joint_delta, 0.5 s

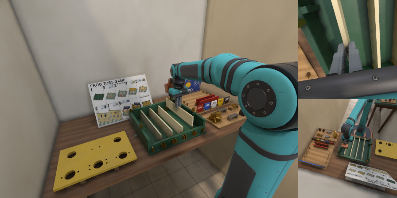R joints 16 -7 110 0 77 -15, 558 -142 927, 0 0 -100, 2 100 0, 7. Base. Camera -72 333 1354, 83 -36 -43, -43 -90 -6

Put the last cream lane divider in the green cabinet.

R505504520511474497493 B500500500
